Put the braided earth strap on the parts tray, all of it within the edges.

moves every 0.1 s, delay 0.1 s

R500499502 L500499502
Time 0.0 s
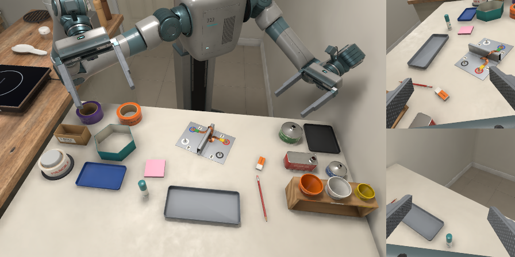C550 R444607363541550424410512459128e380644442 L586654406423548458459513590128e648681494

R501497502 L500498501
R501493502e500494500 L500494501e499494499
R501487502e500488500 L501487501e499488499
R500480502e500481500 L501480502e499481500
R500474502e500475500 L501474502e500475499
R500467502e499468500 L500468502e501470498
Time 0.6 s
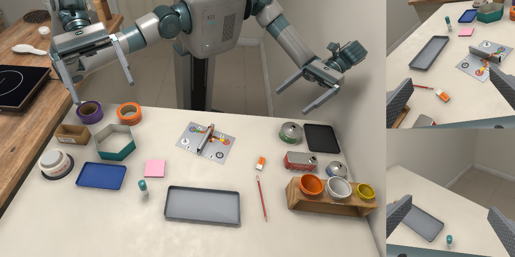C550 R445603363541550424410512459128e380641442 L586650406423548458459513590128e648678494

R501465502e499465499 L500465501e501468497
R501466501e499467499 L500467501e500469497
R501469502e500469500 L500469502e500471498
R500472502e500472500 L500472502e499473499
R500472502e500473500 L501472502e499473499
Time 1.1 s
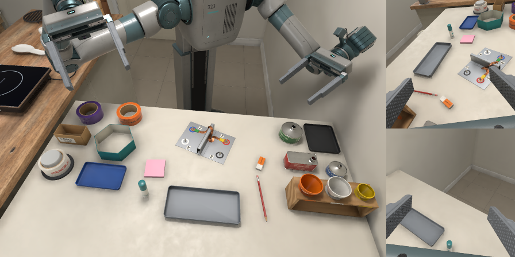C550 R445590363541550424410512459128e380629442 L586638406423548458459513590128e648666493

R501471502e500472500 L501471502e499473499
R501471502e500472500 L501472501e499473499
R501470502e500471500 L500471501e500472499
R501472502e500473500 L500473501e500473500
R500472502e500473500 L500472502e500473500
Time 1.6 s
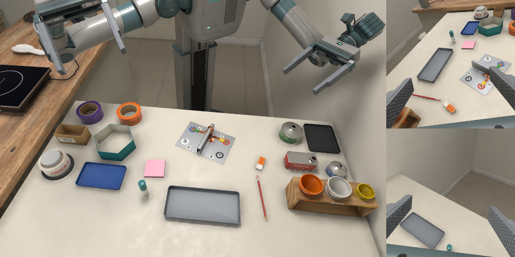C550 R445579363541550424410512459128e380618442 L586627405423548458459513590128e648655493

R500472502e500473500 L501472502e499473500
R500470502e500471500 L501471502e499472499
R501471502e500472500 L501472502e499472500
R501471502e500471500 L500471502e499472499
R501471502e500472500 L500472502e499472499
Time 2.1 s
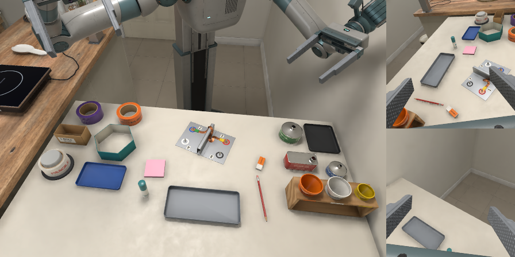C550 R444568363541550424410512459128e380606442 L586616406423548458459513590128e648644493

R501471502e500472500 L500471502e499472499
R500473502e500474501 L500474501e499473500
R500478502e501479501 L501478501e498477502
R500485502 L501485502e499484502
hold
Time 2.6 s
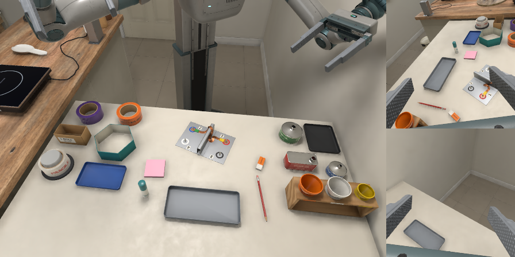C550 R444558363541550424410512459128e380596442 L586606406423548458459513590128e648633494

hold
L500498501
hold
hold
hold
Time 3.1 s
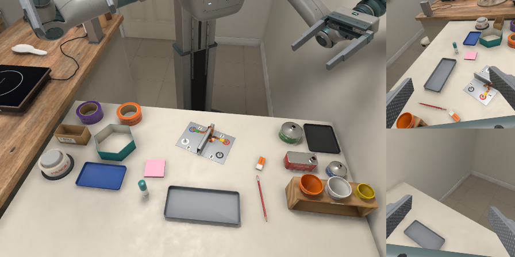C550 R444557363541550424410512459128e380595442 L586605405423548458459513590128e648631494

R506507502500498501496
R511518501501497503488
R519535500503494505500
R525547500504492506491
R530557501505490507500
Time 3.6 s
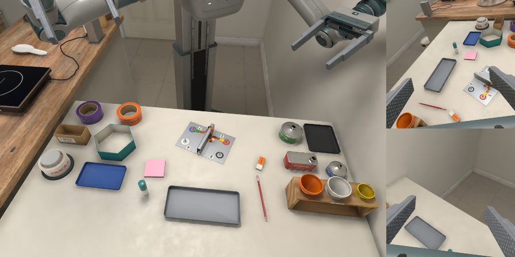C550 R448564363542553426411510456107e380597443 L586604406423548458459513590128e648631494

R533562503506489508490
R534564506506488509500
R534565508507488509490e499509506
R534565511507487509500e499505505
R533564513507487509492e498501504
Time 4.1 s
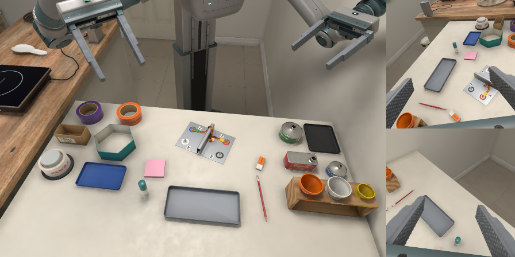C550 R461590363546564438418504443087e382604444 L586604405423548458459513590128e648631494

R533564516506488509500
R532563518506489508494
R532562521505490507500
R532561524505491506495
R531560528504492505500
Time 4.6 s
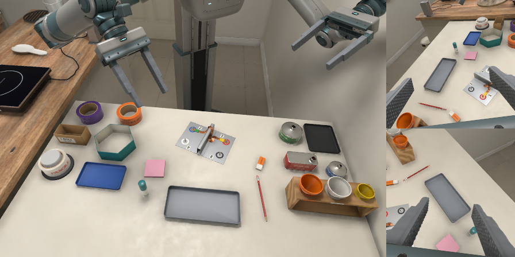C550 R474616369546574451428500431068e381605446 L586604405423548458459513590128e648631494

R530559531504492505494e502502499
R529557535504492505500
R529555539504492506494
R528553543504492506500
R527552546504492506494
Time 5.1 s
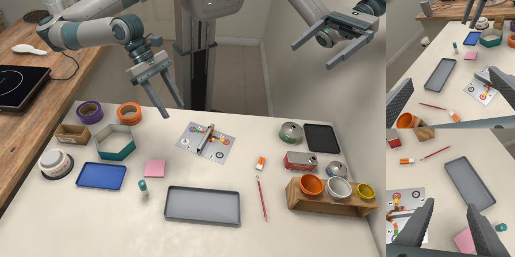C550 R486640382545580460435499424056e382607446 L586604406423548458459513590128e648631494

R526551548504492505500
R526550548504492505494
R525551548505492505500
R524552546505492506495
R521555544505492506500
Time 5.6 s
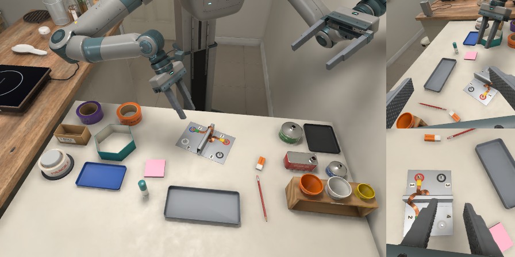C550 R496661400542585470444498417039e387619445 L586604406423548458459513590128e648631494

R518557541505491507496
R514558537505491507500
R510557532505491506500
R506548524504493505500
R503537517503495504500
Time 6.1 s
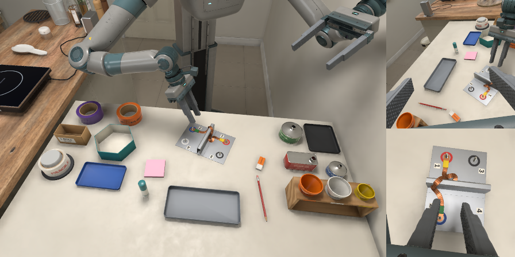C550 R502685415537591481454500411035e396635449 L586604406423548458459513590128e648631494

R501522510
hold
hold
hold
hold
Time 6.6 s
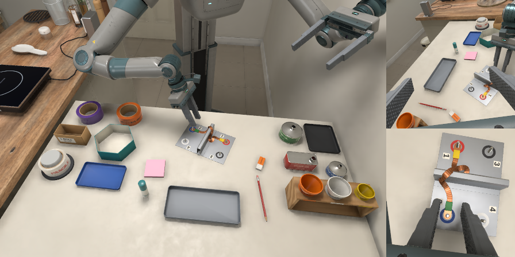C550 R503692418535592484457500410035e398639452 L586604406423548458459513590128e648631494

hold
hold
R500498501
R500498502
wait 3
R500506501
R500514502
R500521502500501500500
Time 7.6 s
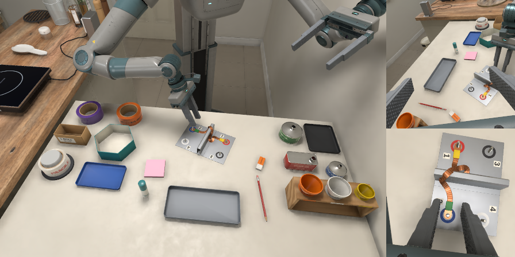C550 R503692418536592483457500410035e398639452 L586604406423548458459513590128e648631494

R500524502
R500523502
R500520502
R500513501
R500507501
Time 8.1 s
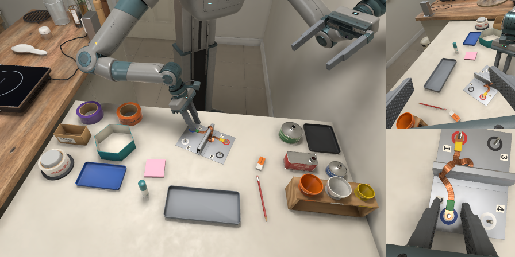C550 R503701418535592483457500410035e398643456 L586604406423548458459513590128e648631494

hold
hold
hold
hold
R500501501
R500503501
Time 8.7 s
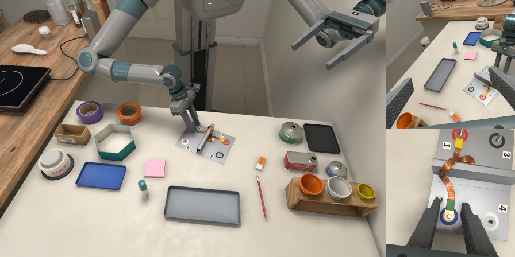C550 R503703418535592483457500410035e399643457 L586604406423548458459513590128e648631494

R500506501
R500506501
R500507501
R500506501
R500507501
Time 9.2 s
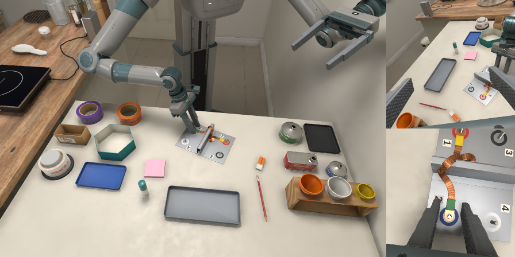C550 R503706418535592483457500410035e399644458 L586604406423548458459513590128e648631494

R500507501
R500499501
hold
hold
hold
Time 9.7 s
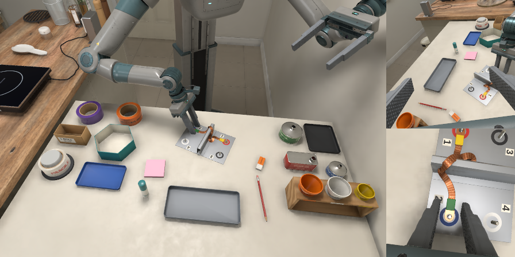C550 R503706418535592483457500410035e399644458 L586605406423548458459513590128e648631494

hold
hold
R500499501500500501465
hold
hold
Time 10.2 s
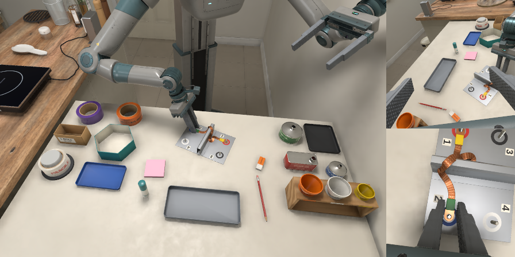C550 R503706418535592483457500410015e399644458 L586604406423548458459513590128e648631494

hold
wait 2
R500493501
R500487501
R500478501
R500473500
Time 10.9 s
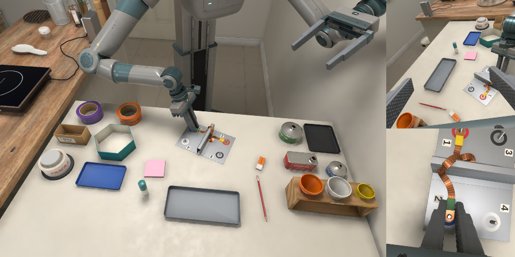C550 R503705418535592483457500410015e399644457 L586604406423548458459513590128e648631494

R498472496
R496476492
R492487485
R490498481
R491511482
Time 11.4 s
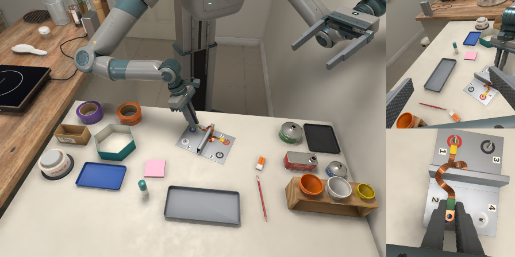C550 R501696415534592483457500410015e398640453 L586604406423548458459513590128e648631494

R493520486
R497524493
R499524498
R500518501
R500512501
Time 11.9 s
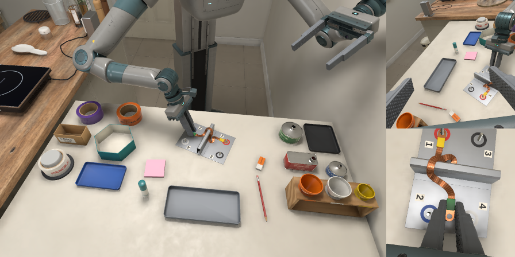C550 R499703410535592484457500410015e397640454 L586604405423548458459513590128e648631494

hold
R500502501
hold
hold
hold
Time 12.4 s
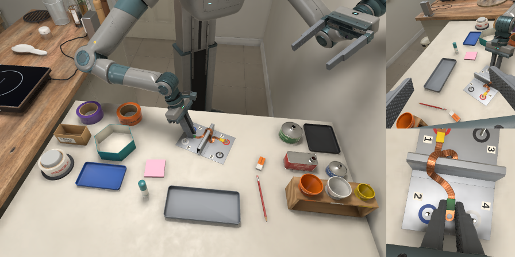C550 R499706410535592483457500410015e398641455 L586604406423548458459513590128e648631494

R500499501500500500511
R500497501
R500489501
R501477501
R504460500
R510449499499500499503
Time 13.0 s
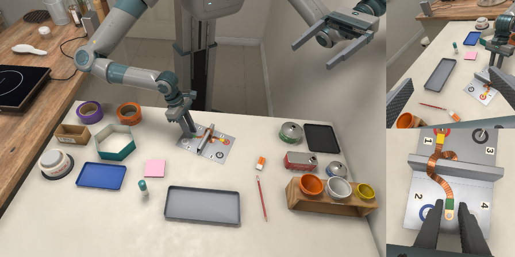C550 R499704410535592483457500410026e397640454 L586604406423548458459513590128e648631494

R527455496
R546468492499500499503
R562483489500499499500
R569493487499499499500
R569500487499499498500
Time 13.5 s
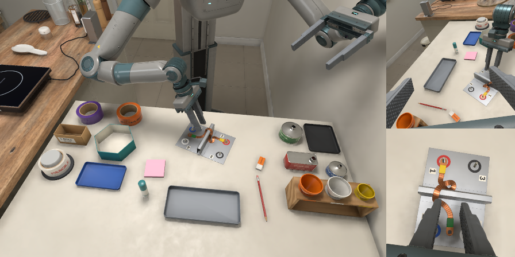C550 R514689407536592483457500410032e414647442 L586604406423548458459513590128e648631494

R563506489
R547512493
R529517496499500499503
R513514499
R504508500
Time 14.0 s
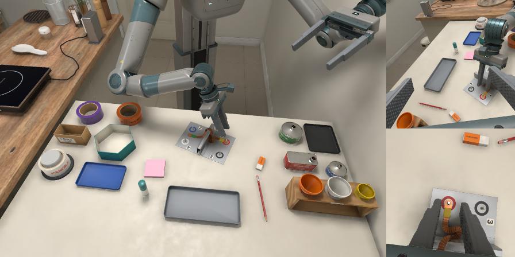C550 R533692403537591482457500410034e430655438 L586604406423548458459513590128e648631494

hold
hold
hold
hold
hold
R500499501
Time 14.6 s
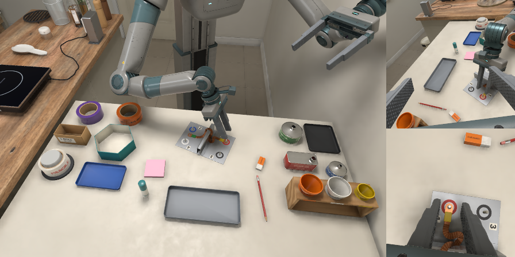C550 R535694403538591482457500410035e431656439 L586604406423548458459513590128e648631494

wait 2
R499507501
R498515501500501500500
R498523502
R498526501
R499525501
R499522501500500500500
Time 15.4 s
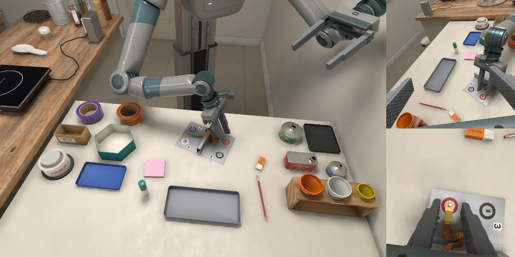C550 R534701403538591482457500410035e430658443 L586604406423548458459513590128e648631494

R500514501
hold
hold
hold
R500499501500500500465
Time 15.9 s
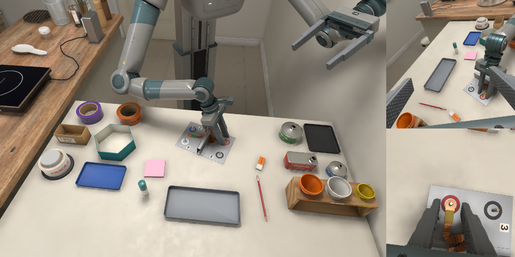C550 R534706403538591482457500410035e430659444 L586604406423548458459513590128e648631494

hold
hold
hold
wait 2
R500496501
R500491501
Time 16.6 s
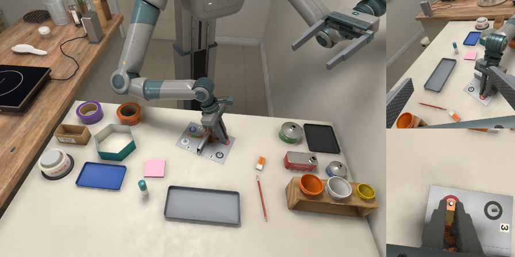C550 R534706403537591482457500410014e430659444 L586604406423548458459513590128e648631494

R499483501
R499474501
R497463501
R495453501
R488446503
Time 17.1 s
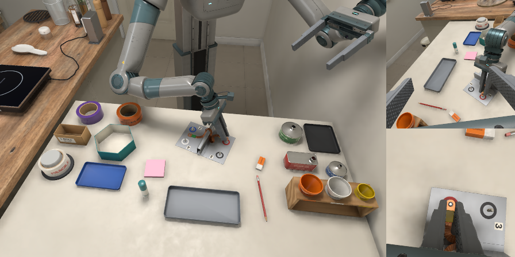C550 R534699403538591482456500410014e430657441 L586604406423548458459513590128e648631494

R480442504
R469440505501500501500
R462439506
R457439506502500501500
R456439507
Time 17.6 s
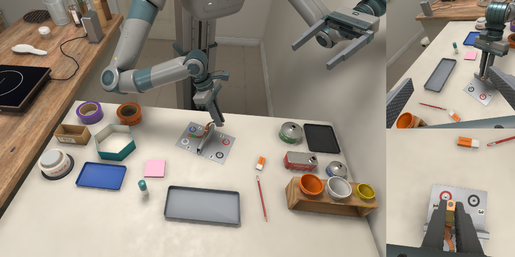C550 R524674404537591482456500410014e421645433 L586604406423548458459513590128e648631494

R461439506502500500500e473463485
R468439506e476456480
R479439504502499500500e483449472
R487438502e488441466
R493440499501501501500e494443465
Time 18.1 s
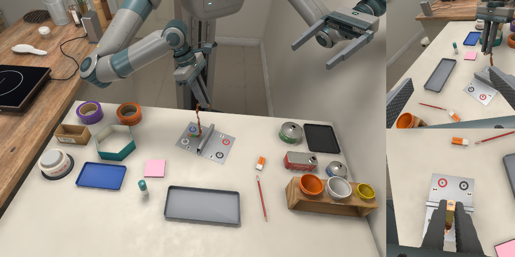C550 R510650406537591483456502410014e411627424 L586604406423548458459513590128e648631494

R496443495500502500500e498445469
R497449488500505500500e502456474
R496457481499506499500e499461482
R495468472499509499500e496467488
R493478464498512499500e496476493
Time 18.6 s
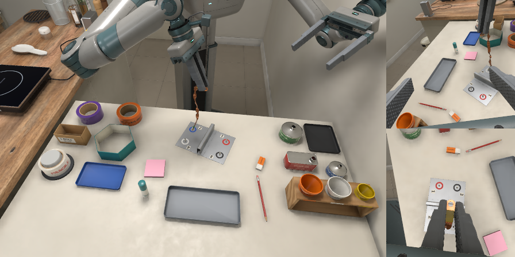C550 R509631402536591482453501412014e411611415 L586604405423548458459513590128e648631494

R491487455498515499500
R489493447497517499500
R488496440497519499500
R486498434497521500500
R485498430497522500500
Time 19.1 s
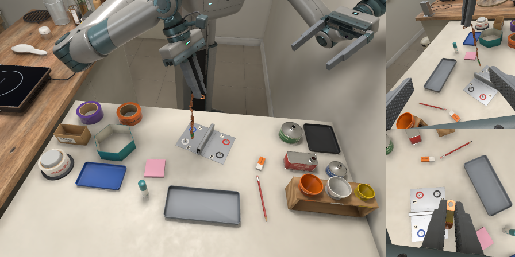C550 R504625381532591472434501425013e410605413 L586604406423548458459513590128e648631494

R484498429498523500500
R484499429498524499500
R484498430497524499500
R485498433497523500500
R486498438497521500500
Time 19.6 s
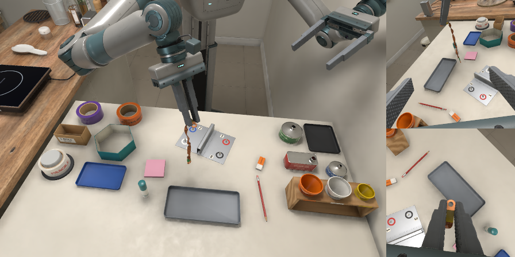C550 R499625355524590463416501446013e415605410 L586604405423548458459513590128e648631494

R487498445498519500500
R489498451498516500500
R490498460498514500500
R492498468498511500500
R494498476498509500500
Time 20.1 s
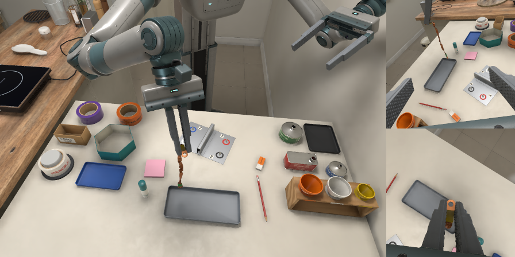C550 R494625332514589457405500469013e423605405 L586604405423548458459513590128e648631494

R496498483498506500500
R498499490499504500500
hold
hold
hold
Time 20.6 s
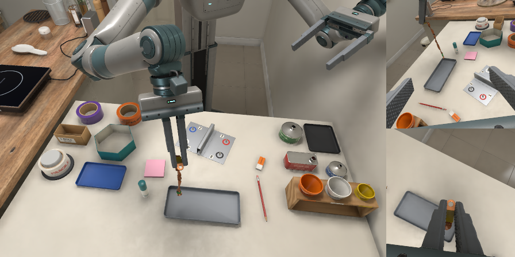C550 R492625324510589455402500478013e426604403 L586604405423548458459513590128e648631494

hold
R501498502
hold
R501497503
hold
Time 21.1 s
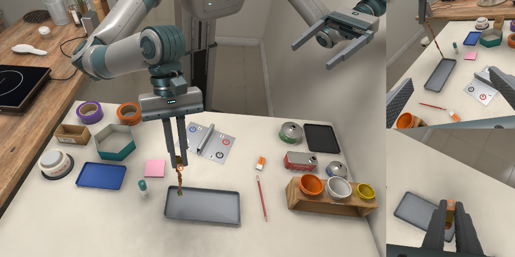C550 R492625324510589455402500478013e426604403 L586604405423548458459513590128e648631494

R501498503
hold
hold
hold
hold
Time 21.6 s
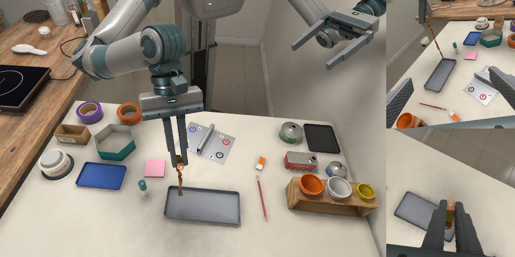C550 R492625325510589455402500478013e426604403 L586604405423548458459513590128e648631494

R501509502
R501521502
R502538502
R505550502
R511558502
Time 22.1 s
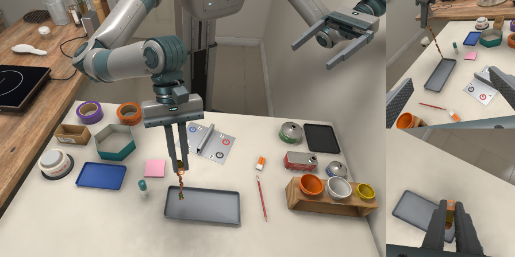C550 R492633325510589455402500478013e426607404 L586604406423548458459513590128e648631494

R519561503
R526562504
R530562504
R532562504
R532562504
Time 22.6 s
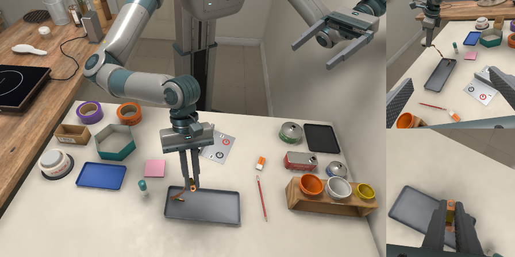C550 R501658325510589455402500478013e429618407 L586604405423548458459513590128e648631494

R532561504
R532561504
R533560505
R533559505
R531553504
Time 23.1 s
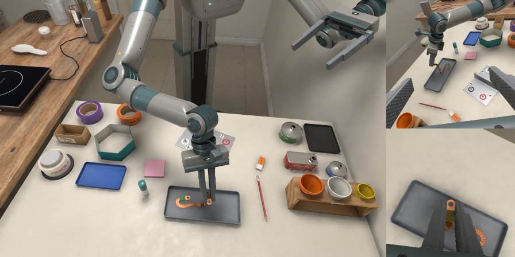C550 R514683326510589455402500478013e439630409 L586604405423548458459513590128e648631494

R530546504
R529537504
R529531504
R524525503
R518520503
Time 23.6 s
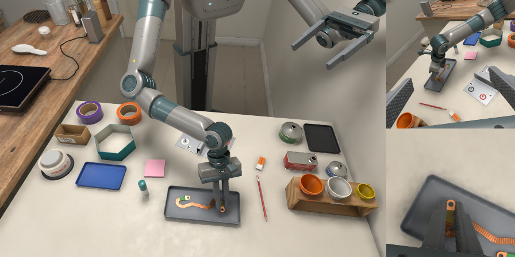C550 R525701327510589455402500478013e451638412 L586604406423548458459513590128e648631494

R510512502
hold
hold
hold
hold
hold
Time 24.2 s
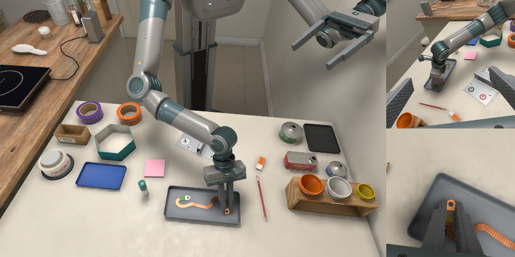C550 R529705328510589455402500478013e456640412 L586604406423548458459513590128e648631494

hold
R499499501
R499499500
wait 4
R499498501500500500516
hold
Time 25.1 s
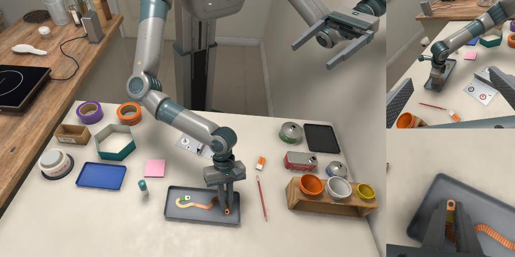C550 R529705327510589455402500478013e456640412 L586604406423548458459513590128e648631494

hold
R500499501
R500494501
R500485501
R500470503500500500505
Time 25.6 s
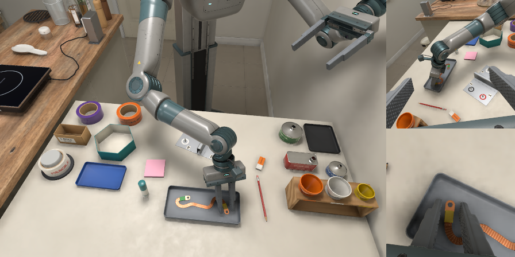C550 R529705327510589455402500478029e456640412 L586604406423548458459513590128e648631494

R499455506
R496444512500500500516
R493439519
R492439524500500500514
R491440526e485487495
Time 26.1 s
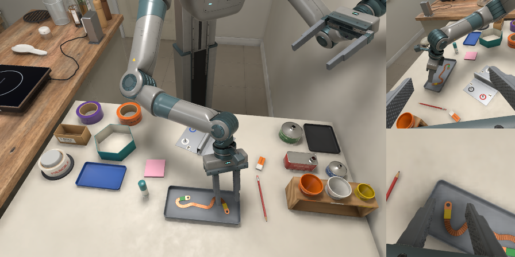C550 R528688330510588455402500478050e451635410 L586604406423548458459513590128e648631494

R492448524500500500505
R493459520
R495473514
R497485508
hold
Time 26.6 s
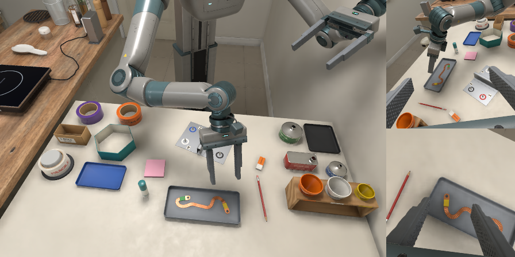C550 R525669338511588454402500478069e445631408 L586604406423548458459513590128e648631494

R500497503
hold
hold
hold
hold
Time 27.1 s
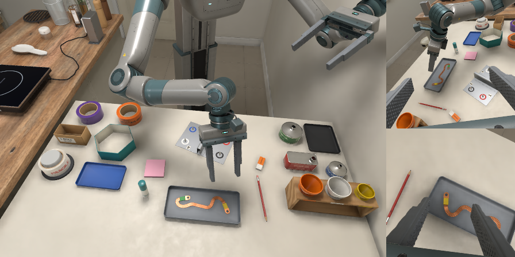C550 R524668339510588454402500478069e445630408 L586604406423548458459513590128e648631494

hold
hold
hold
hold
hold
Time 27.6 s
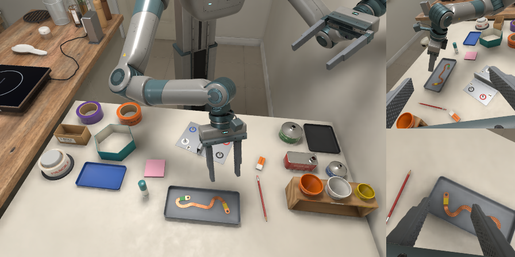C550 R524668339510588455402500478069e445630408 L586604406423548458459513590128e648631494

hold
hold
hold
hold
hold
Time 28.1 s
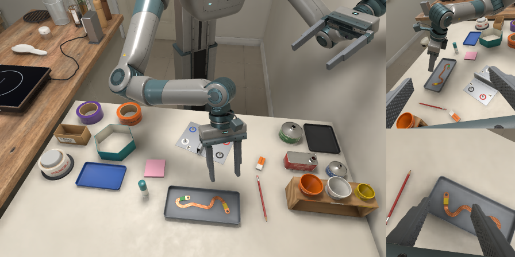C550 R524668339510588455402500478069e445630408 L586604406423548458459513590128e648631494

hold
hold
hold
hold
hold
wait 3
